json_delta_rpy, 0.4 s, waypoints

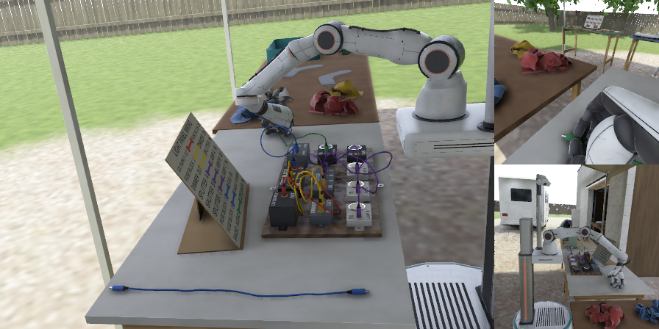R 640 -432 -2, 16 -47 -87, -95 -32 0, 0, tips 25 52 154, 26 78 156, 9 61 101, -14 57 90, -30 56 81. Base. Camera 337 1661 687, 20 -91 -36, -98 -17 -11

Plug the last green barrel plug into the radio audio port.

{"arm": {"position": {"x": -0.2, "y": -0.1, "z": -0.4}, "thumb": {"thumb_x": 0.0, "thumb_y": 2.0, "thumb_z": -1.0}, "index": {"index_x": 0.0, "index_y": -2.0, "index_z": -1.0}, "middle": {"middle_x": 0.1, "middle_y": 0.4, "middle_z": -7.0}, "ring": {"ring_x": 0.1, "ring_y": 1.2, "ring_z": -6.5}, "little": {"little_x": 0.0, "little_y": 2.0, "little_z": -5.5}}, "base": {"forward": 0.0, "left": -0.2, "turn_left": 0.0}}
